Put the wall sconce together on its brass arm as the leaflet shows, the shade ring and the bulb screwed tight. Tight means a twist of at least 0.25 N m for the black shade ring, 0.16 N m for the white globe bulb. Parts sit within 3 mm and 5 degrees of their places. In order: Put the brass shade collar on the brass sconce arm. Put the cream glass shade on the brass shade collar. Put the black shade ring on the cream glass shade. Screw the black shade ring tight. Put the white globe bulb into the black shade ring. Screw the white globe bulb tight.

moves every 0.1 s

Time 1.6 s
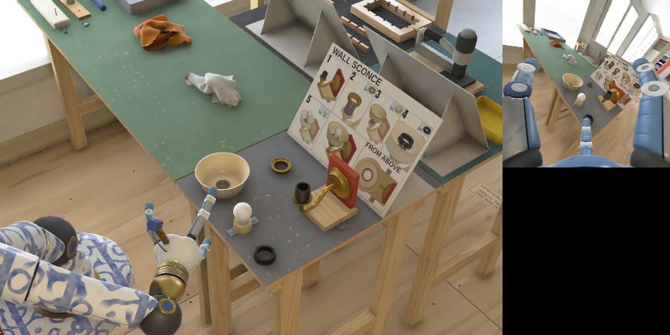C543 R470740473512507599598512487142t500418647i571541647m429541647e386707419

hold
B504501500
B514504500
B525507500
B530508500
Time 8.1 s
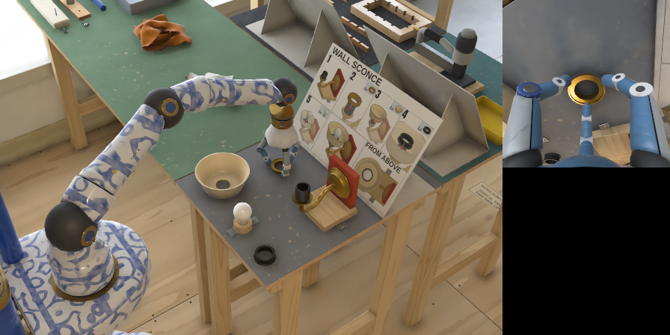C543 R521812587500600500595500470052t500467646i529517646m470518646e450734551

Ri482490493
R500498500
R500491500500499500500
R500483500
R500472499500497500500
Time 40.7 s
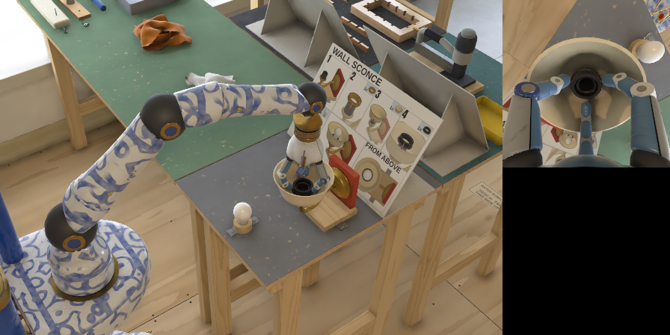C543 R532779536500600500424500565056t500464646i531518646m469518647e458705507

R499502500500446500500
R500504500500449500500
R500504500500460500500
R500503500500471500500
R499503500500476500500e505502487
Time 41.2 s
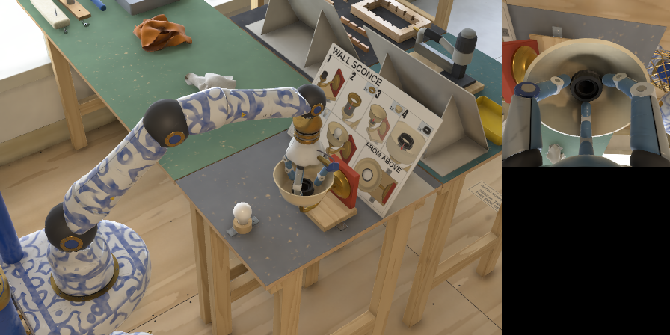C543 R532780536500600499403500476056t500464646i531518646m469518647e459706503

R499504500500477501500e515510469
R500502499501480500500e519515462
R501499499501485500500e516515469
R500499501500491500500e511512481
R500500501
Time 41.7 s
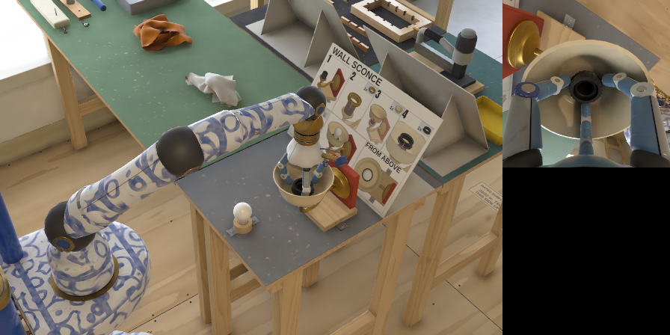C543 R532781536500600499416500446056t500464646i531518646m469517647e467712488

hold
hold
R500500500
Rt500505500i496498500m505498500
R500499500501501500500
R500499500501502500500m505498500
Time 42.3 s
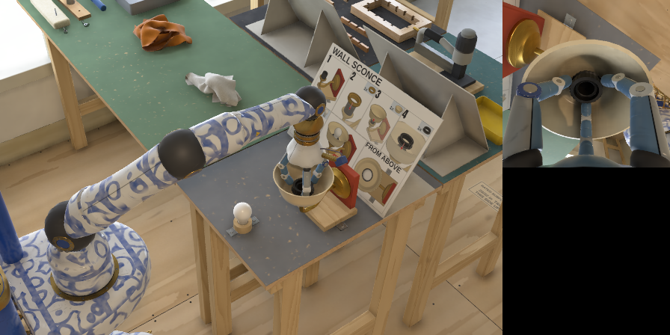C543 R532781536500600500416500446050t500467647i529517646m472516647e467712487

R499499500500503500500t500499500i499500500m500499500
R499500500500510500500t500506498i493496498m508495497
R500500500500521500500t500513496i485491495m515491494
R500499500500534500500t500518493i480488491m521488490
R500499500500546500500t500517494m519488491
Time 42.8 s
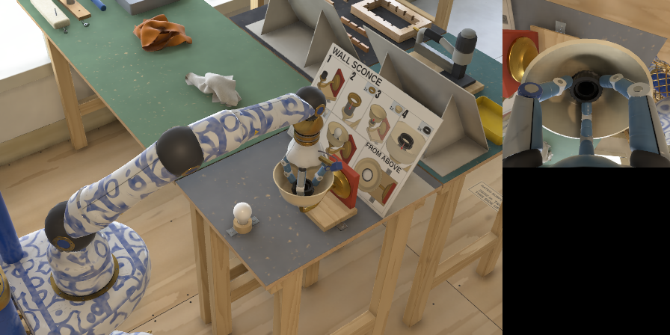C543 R532781536500600500403500476046t500468646i527515646m474516646e466711489

R500499500500552500500m519487491
R500499500500553500500i481490492
R500499500500553500500
R500499500500554500500
R500499500500554500500
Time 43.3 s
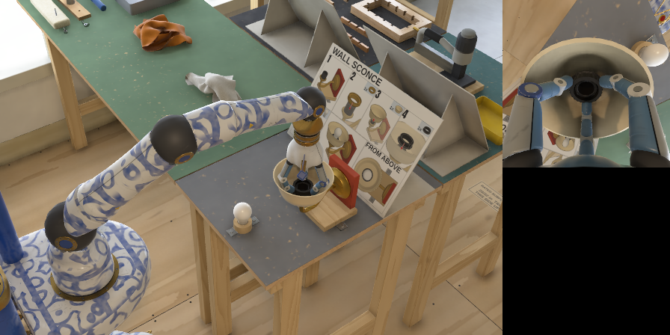C543 R532781536500600500429500570045t500469646i527515646m474516646e463708494

R499499500500554500500
R499499500500554500500
R499499500500554500500e497499507
R499499500500553500500
R499499500500553500500m518486491
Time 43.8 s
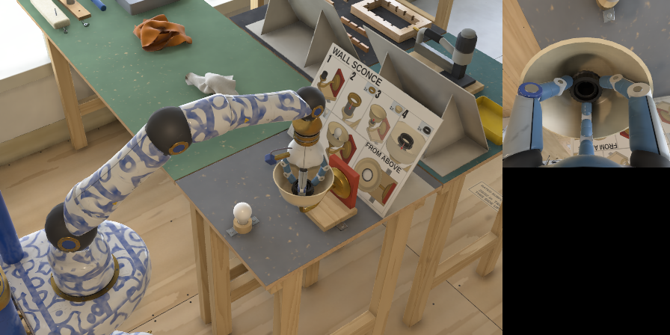C543 R532781536500600500524500597045t500469646i526515646m474515646e461706499

R499499500500554500500
R499499500500554500500
R499499500500554500500
R499499500500554500500
R499499500501553500500
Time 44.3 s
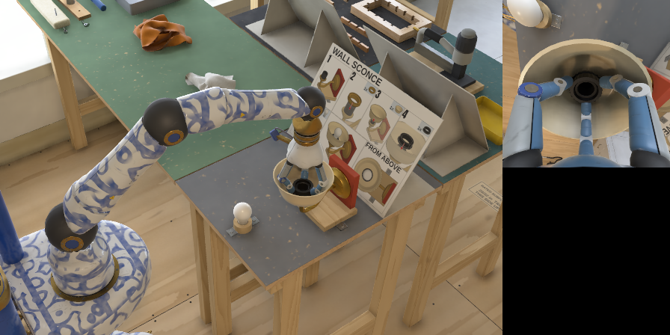C543 R532781536500600500596500528046t500469646i526516646m474515646e459705504

R499499500501553500500
R499499501500554500500
R499499501500554500500
R499499501500553500500
R499499501500553500500i483488492
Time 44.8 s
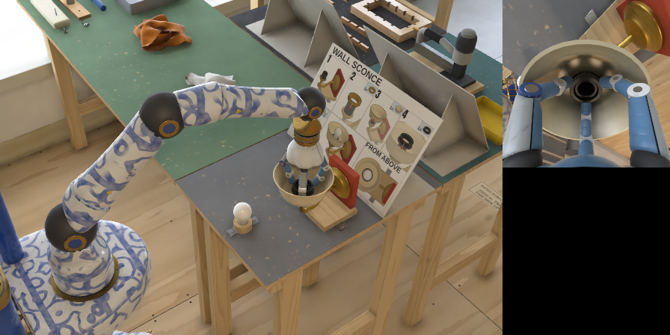C543 R532782536500600500573500432045t500469646i526516646m474515646e457705509

R499499501500554500500
R499499501500554500500e498499506
R500499501500554500500
R500499501500554500500
R500498501500553499500
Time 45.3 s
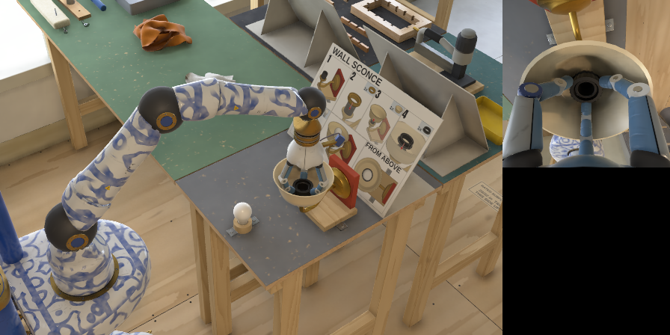C543 R532782536499600500478500402045t500469646i526515646m474515646e456705514

R500498501500553499500
R500499501500554500500
R500499501500554500500
R500499501500547500500e496504513
R499500500500534500500e494511529
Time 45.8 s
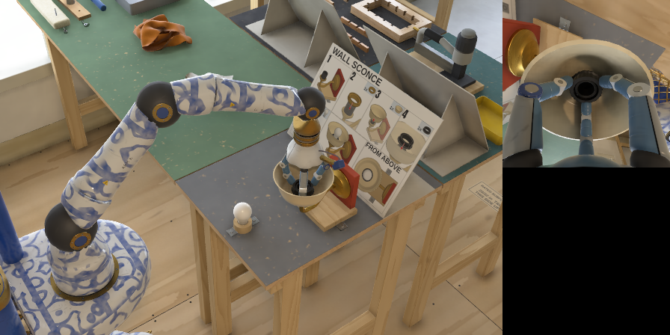C543 R532782536500600500406500465045t500469646i527515646m474515646e454706520

R499500500499526501500e492523546
R500499501499520500500e494528546
R500498501500510499500
R500498501
Rt500517494i481490492m516486492
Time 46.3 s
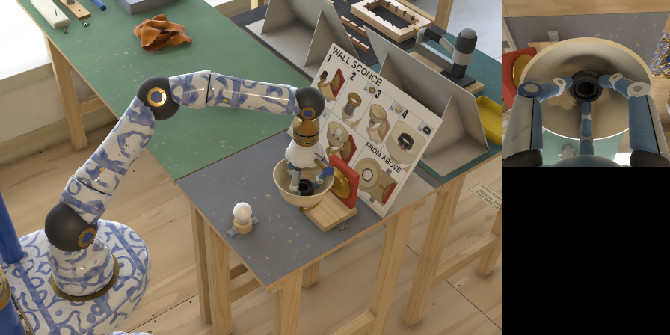C543 R532782536500600500400500495045t500468646i527514646m475515646e451715536

hold
Rt500510497i488494496m510491496
Rt500502500i498499500m502498500
R500497500t500499500i501500500m499500500
R500495500500498500500t500499500i501500500m499501500
R500494500500489500500t500498499i501500499m498501499
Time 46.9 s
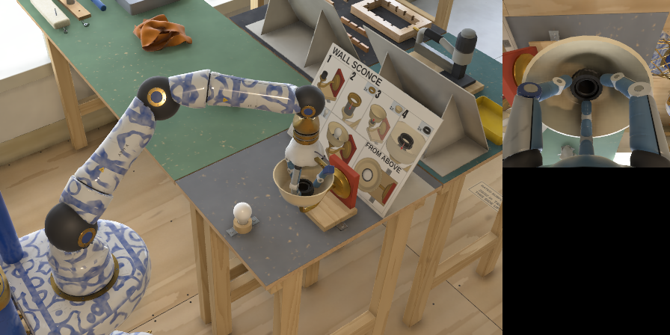C543 R532781536500600500400500494049t500467646i530516647m474516646e451715535

R501495499500469500500i501500500e502498495
R501496498499452500500t500499500i501501500m498501500
R501498499499446500500i501502500m497502500
R500499499500446500500t500499501m497501501
R500499499500446500500
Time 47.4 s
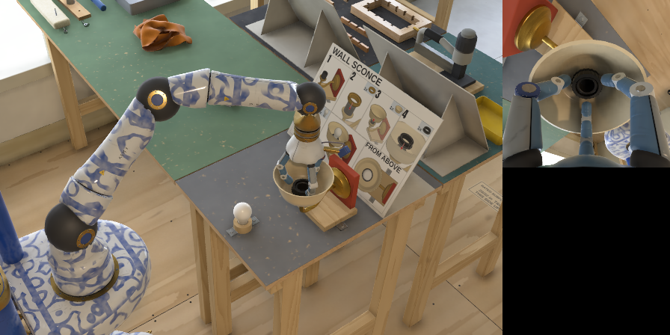C543 R532779536500600500439500421053t500465646i531517646m471518646e451712531

R500500500500446500500i500501500
R500500501500446500500m499500500
R500500500500446500500
R500499500500446500500
R500499499500446501500
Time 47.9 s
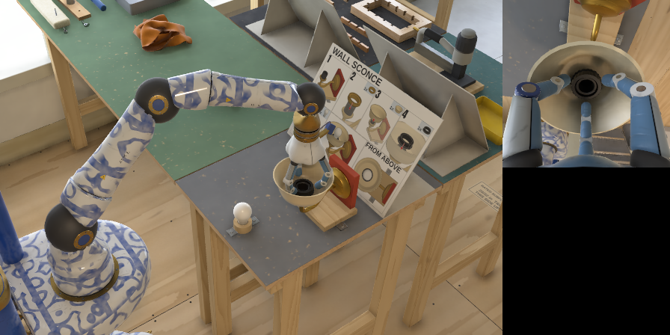C543 R532779536500600500538500407055t500464647i531518646m469518647e452708525

R500499499500446500500
R500500500500446500500e501496494
R499500501500446500500
R500500500500446500500
R500500499500446500500
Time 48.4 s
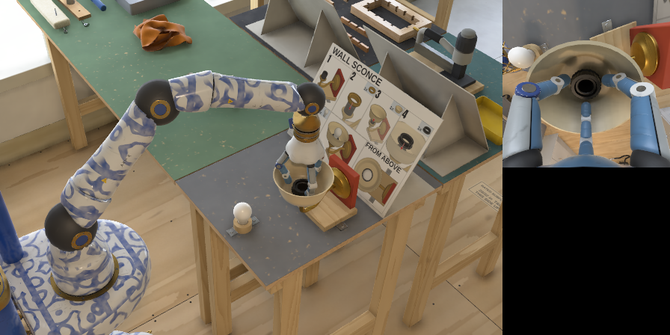C543 R532779536500600500599500486055t500464647i531518646m469518647e453706520

R500500500500446500500
R500500500499446500500
R500499500499446500500
R500499500500446501500
R500500500500446501500
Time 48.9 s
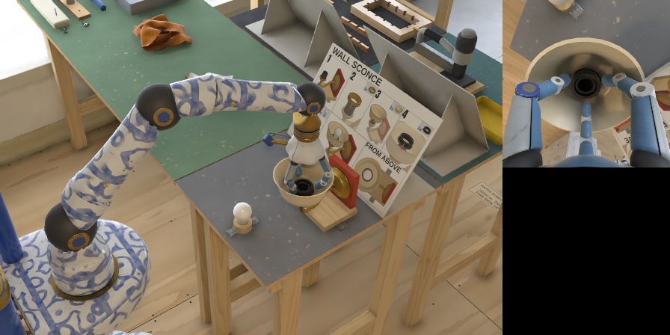C543 R532779536500600500561500579055t500464647i531518646m469518647e455705515

R500500500500446500500
R499500500500446500500
R499500500500446500500
R500500500500446500500
R500500500500446500500
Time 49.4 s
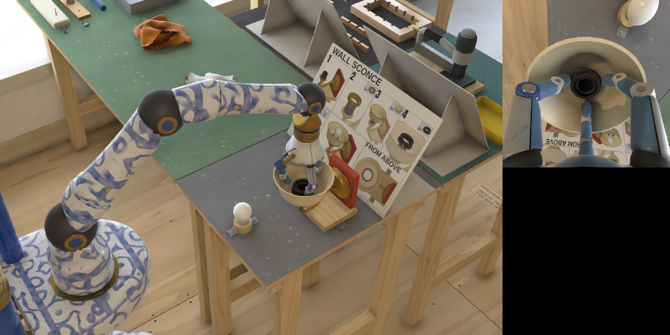C543 R532779536500600500463500593055t500464647i531518646m469518647e456704509

R500500499500446500500
R500500500500446500500e502501495
R500501500500446500500
R500503500500446500500
R500504499500451500500
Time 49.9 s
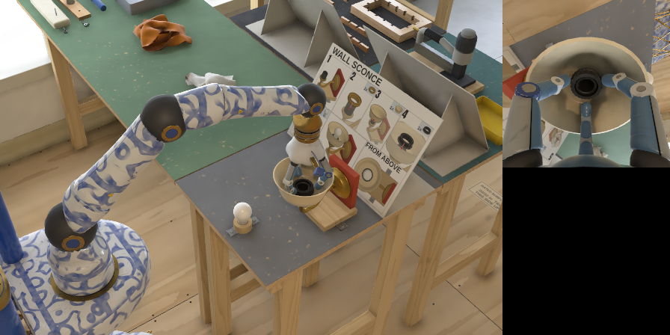C543 R532780536500600500401500514055t500464647i531518646m469518647e458705505

R499503500500463500500
R499503500500473500500
R499504500500476500500e509505481
R499504500500477500500e519512463
R501501499500481500500e520516462
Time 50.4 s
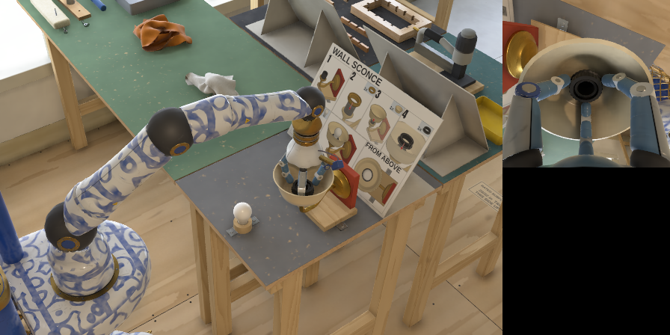C543 R532782536500600499408499461055t500464647i531518646m469517646e463708495

R501499500501486500500m499501500e516516472
R500499501501492500500e510511484
hold
hold
R500500501500501500500t500502500m501500500
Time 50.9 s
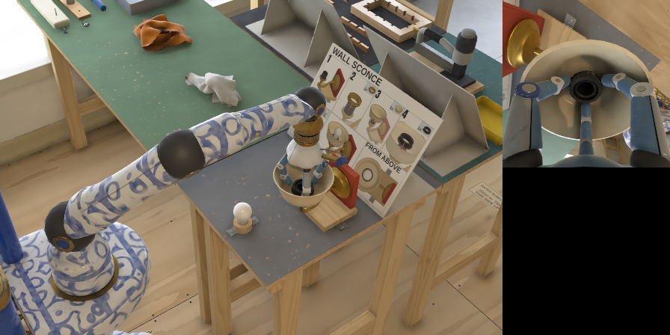C543 R532781536500600500416500445056t500464647i531518646m469518646e467712487

R500500501500502500500t500505500i496498500m504498500
R500499501500503500500t500505500
R500499501500505500500t500505500m504498500
R500500500500515500500t500500499i501500500m504498500
R500500500500527500500m501499500
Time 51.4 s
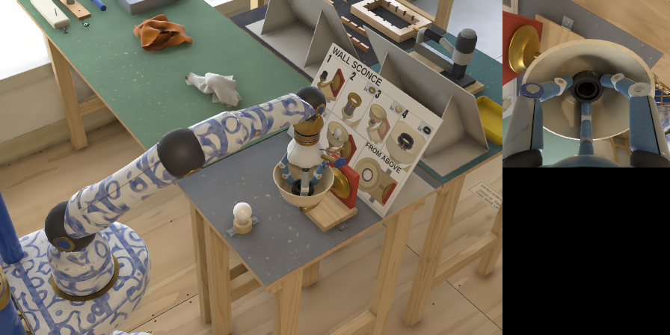C543 R532781536500600500410500457049t500468647i529517647m472517647e467712488

R500500500500540500500t500508498i491496498m507495498
R500500500500550500500t500515496i483491494m514490494
R500499500500553500500t500519494i477488491m520487491
R499500500500553500500m520488491
R499500500500554500500
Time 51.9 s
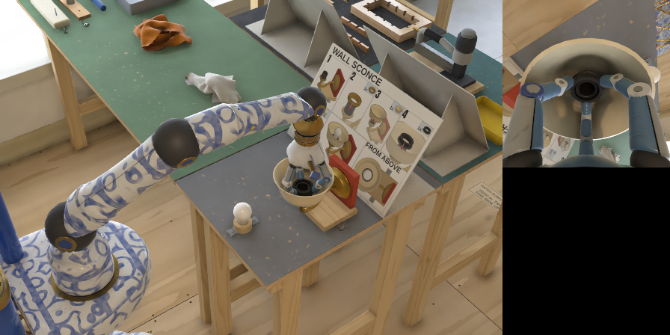C543 R533782536500600500411500545045t500470646i528516646m474515646e464709493

R499499501500554500500m520489491
R499499501500554500500i480489491
R499500501500554500500
R500499501500553500500e498498506
R500499501500553500500
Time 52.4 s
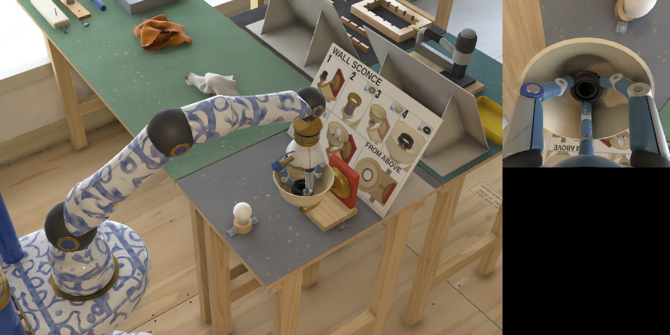C543 R532782536500600500493500600045t500470646i528515646m474515646e462707497

R499499501501554500500
R499499501500554500500
R500499502500554500500
R500499502500554500500
R500499501500553500500m521490491
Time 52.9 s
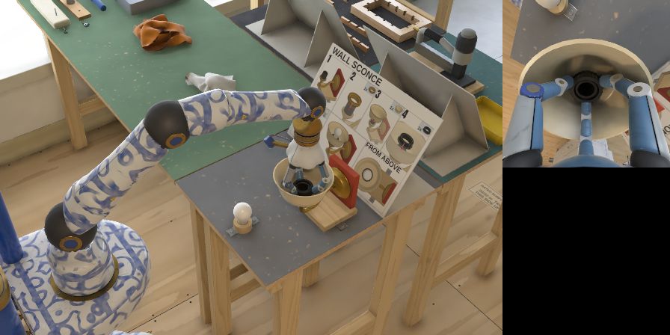C543 R532782536500600500583501556045t500470646i527515646m474515646e460706503

R500499501500553499500
R500499502500553499500
R500499502501554499500
R500499502501554499500
R501499501500554500500
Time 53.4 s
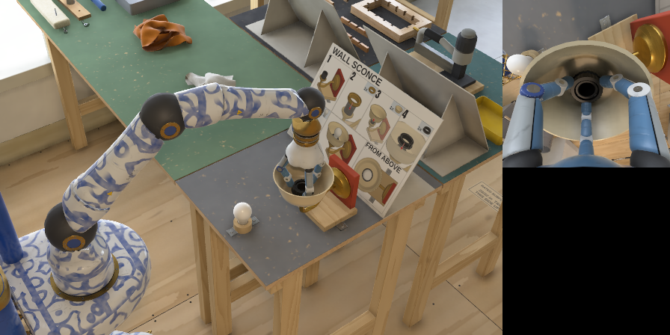C543 R532782536500600500590500457045t500470646i527516646m474516646e457705508

R501499501500553500500
R501499501500553499500
R501499501500554499500
R501499501500554500500
R500499501500554500500m521490491e498502506
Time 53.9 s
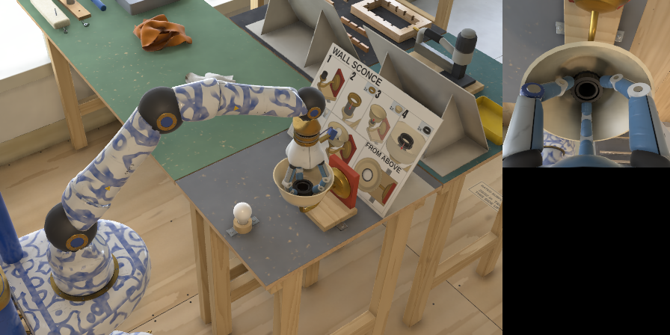C543 R532782536500600500509500400045t500471646i527516646m474516646e456705513

R500499500500552499500
R500499500500543500500
R500499500500533500500
R500499500500529500500
R500499500499528500500i478489491
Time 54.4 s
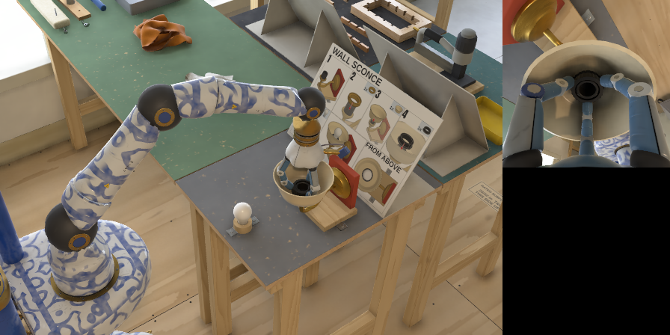C543 R532782536500600500437500423045t500471646i528516646m475517646e455706516

R500499500499528500500
R500499500500528500500
R500499500500528500500
R499499499500528500500e497502510
R499500499500527500500i477491491m518487491e494509528
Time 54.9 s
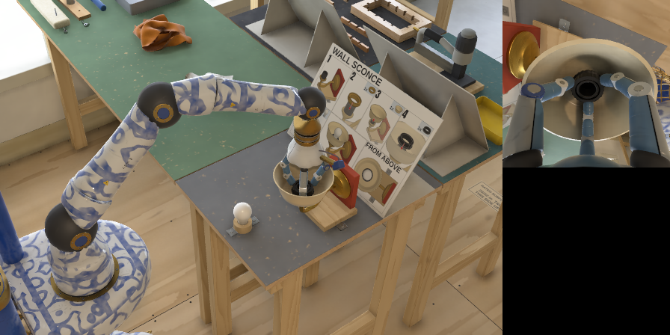C543 R532782536500600500406500466045t500471646i530515646m477518646e454707520

R499500499500525501500e492522545
R499499499499520500500i475493491m515486492e494526543
R500500499500500500500i474495491e500500500
R500500499i473496491m513484493
hold
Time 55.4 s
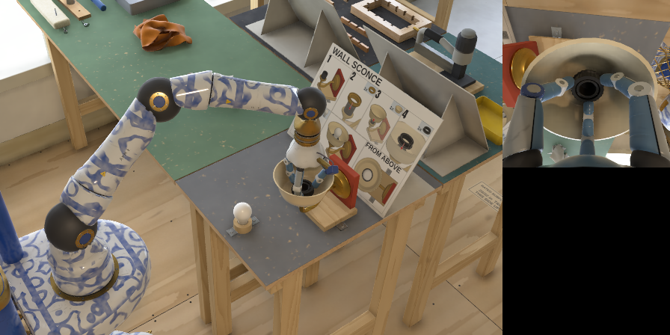C543 R533782536500600501401500484045t500471646i529515646m477518646e452711530

Ri474493490m515485492
hold
Rt500516494i475492491m515487493
Rt500508497i488497496m507493497
R499499499t500499500i500500501m500500501
R499497500i501501500m499500500
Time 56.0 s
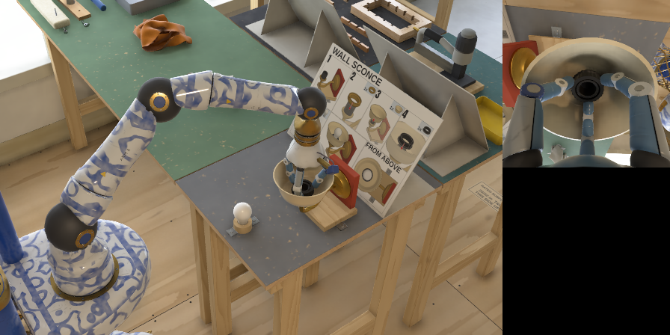C543 R532782536499600500401499484047t500470646i531515647m476518646e452711530

R500495500t500499500i501501500m499501500
R500490499500499500500t500499499i501501499m498501499
R500482499500495500500t500497500i502502500m497502500
R499473500500484500500t500490500i507505500m491503500
R499464500500470500500i505504500m490502500
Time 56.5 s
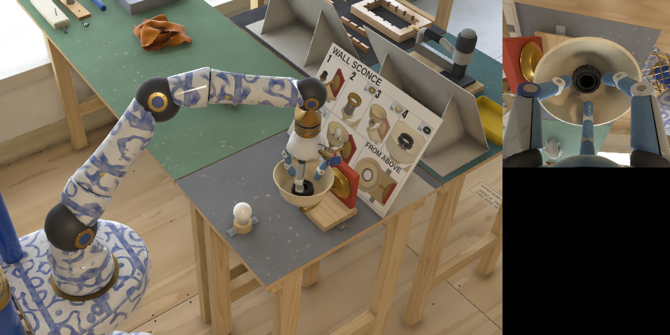C543 R532776536499600500403499477053t500467646i532517647m474520646e452709528

R492465499500460500500i503503500m492501500
R482474498500455500500
R472483498500452500500t500499500
R465489496500451501500
R461494496500451501500m499500500
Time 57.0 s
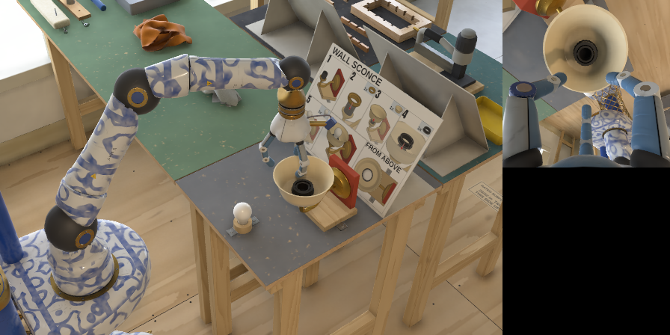C543 R521761535500600500459500409067t500458646i536521647m465521646e441698520

R458499496500451500500
R459504496500451500500
R463507496499452501500
R470513497499452501500
R476520498500451501500
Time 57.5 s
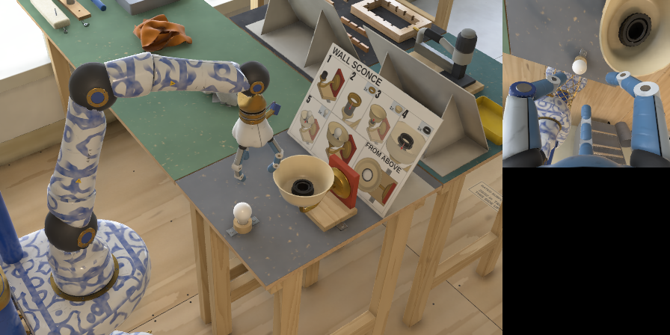C543 R500764533500600500549500413068t500458646i536521647m464521646e424687508

R483527498500451501500
R490535498500452500500
R496539499500454500500
R499540500500457500500
R500534500500467500500
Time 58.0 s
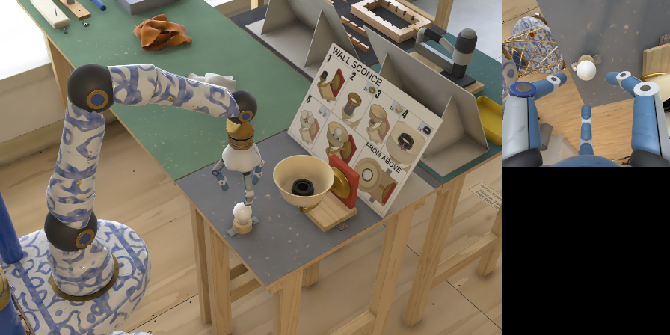C543 R495784533500600500599500485068t500458646i536521647m464521646e425687507

R500524500500480500500
R500513500500490500500
hold
R500500500
hold
hold
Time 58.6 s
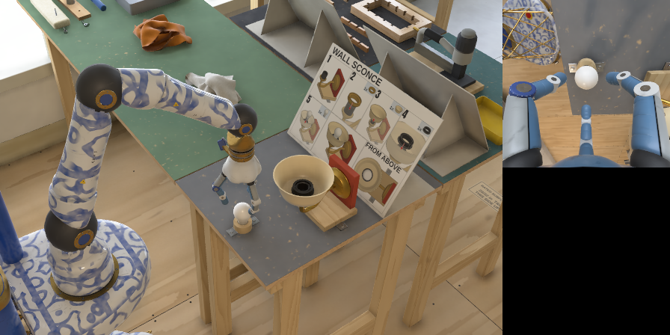C543 R495791533500600500600500505068t500458646i536521647m464521646e428688509

R499508500t500503500i497498500m503499500
R499516501t500505500i496498500m504498500
R500519501i496498500
R500519500t500505500i495498500m504497500
R500514500t500505500i495497500m504498500
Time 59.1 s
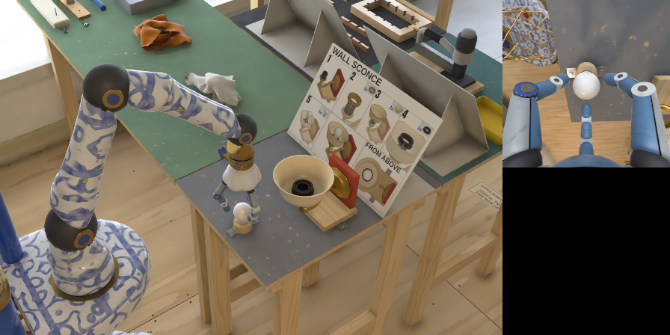C543 R495799533500600500600500504058t500463646i532519647m468519646e431690511

R500508500t500505500m504498500
Rt500505500i496497500m504498500
Rt500505500i496497500m504498500
R500500500t500505500i496498500m504498500
Rt500505500i495498500m504498500
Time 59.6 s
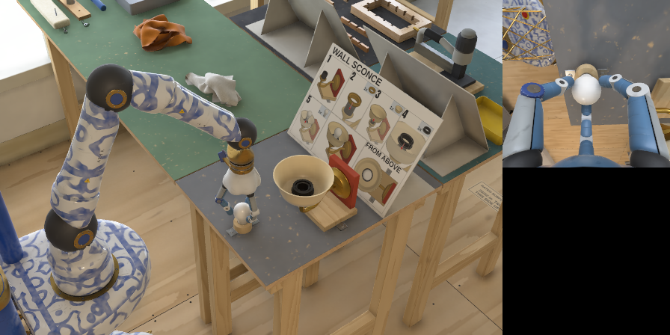C543 R495801533500600500600500504045t500471646i526515647m473516646e432691512

Rt500505500i495498500m504497500
Rt500502499i496498499m503498499
Rt500506497i490494495m509494496
Rt500511495i484490492m515491493
Rt500513495i484490492m516491493
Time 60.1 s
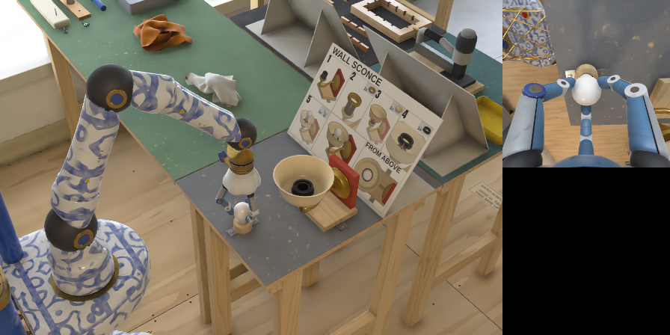C543 R495801533500600500600500504039t500474646i524513646m475514646e432691512

hold
R500498500
R500492500500498500500
R500483500500495500500
R500474500500487500500
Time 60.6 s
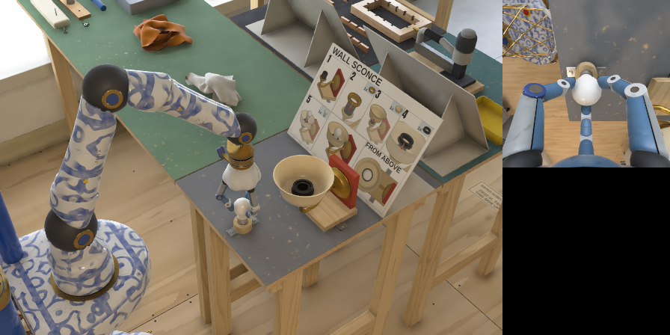C543 R495795533500600500599500511039t500474646i524513646m475514646e431690510

R499467499500477500500
R496459499500466500500
R493453499500457500500
R490451500499453500500
R488452500499453501500
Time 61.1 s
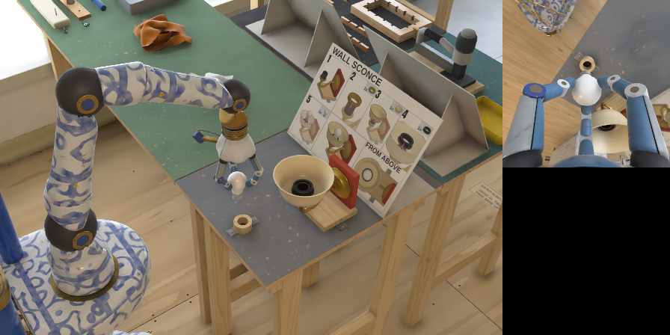C543 R491771533501600500566499575039t500474646i524513646m475514646e421685501

R490455499499453501500
R496459499500453501500
R505467501500453501500
R514474502499452500500
R525481502499452500500
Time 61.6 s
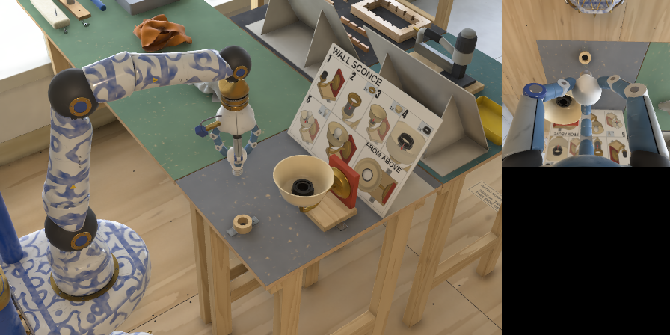C543 R493752533501600500481500598039t500474646i524513646m475514646e418684499

R533487503500453500500
R542494504500453500500
R547499504500453500500
R549502504500453500500
R548504504500453499500
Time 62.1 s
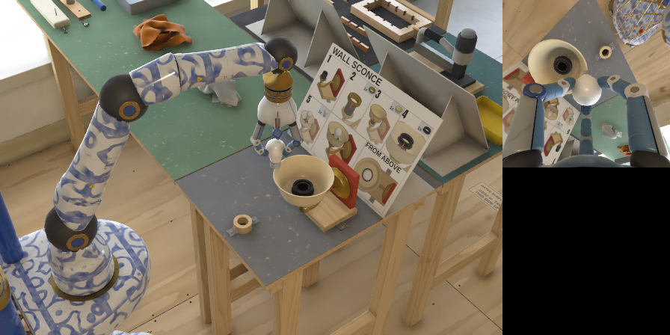C543 R517749535499600500411499545039t500474646i524513646m475514646e439692506

R544508503500453499500e542528510
R538512503500455499500m516493494e537528508
R524516502500465499500
R511519500501476499500
R504519500501480500500e509502483
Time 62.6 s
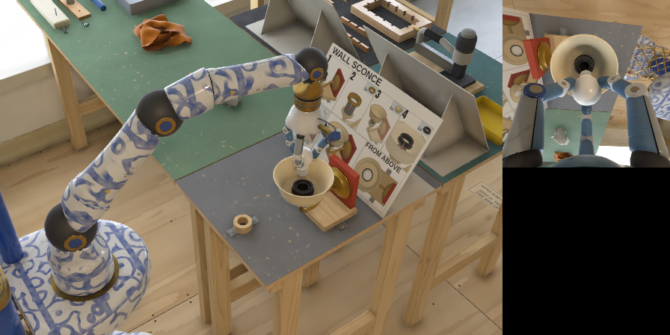C543 R531757536499600500402499479039t500474646i524513646m476515646e455704509

R503518500500483500500e513504471
R503516499500488499500e511504474
R501513501501492499500e507503482
R500507502e503501491
hold
